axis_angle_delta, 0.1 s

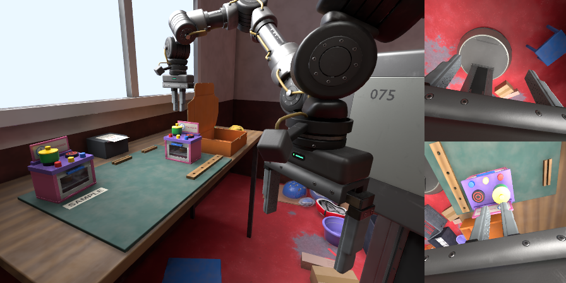R 273 -666 1012, 0 0 -100, 59 -81 0, 19. L 315 -38 931, 0 0 -100, 0 -100 0, 110. Camera 537 125 1122, -44 -85 -28, -89 46 2

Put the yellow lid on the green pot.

right position: -0.8 1.9 3.5; gripper: 5.9
left position: 0.0 0.0 0.0
